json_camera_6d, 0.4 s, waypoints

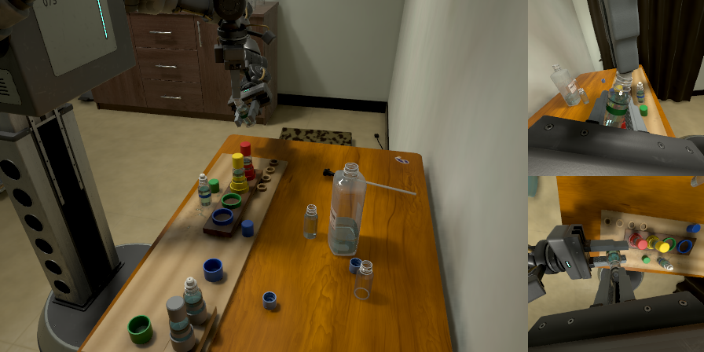R -69 -210 973, 2 84 55, 9 55 -83, 11. L -48 -145 998, -11 65 -75, -89 27 37, 28. Base. Camera 590, -2 -84 -55
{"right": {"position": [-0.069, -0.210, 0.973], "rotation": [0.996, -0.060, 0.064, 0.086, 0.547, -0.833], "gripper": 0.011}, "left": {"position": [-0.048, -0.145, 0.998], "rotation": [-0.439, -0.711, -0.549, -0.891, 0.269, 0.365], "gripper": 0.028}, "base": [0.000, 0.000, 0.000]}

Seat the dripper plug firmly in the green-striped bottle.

{"right": {"position": [-0.069, -0.218, 0.968], "rotation": [0.996, -0.062, 0.064, 0.087, 0.547, -0.833], "gripper": 0.007}, "left": {"position": [-0.057, -0.141, 0.999], "rotation": [-0.258, -0.782, -0.567, -0.958, 0.131, 0.256], "gripper": 0.019}, "base": [0.000, 0.000, 0.000]}
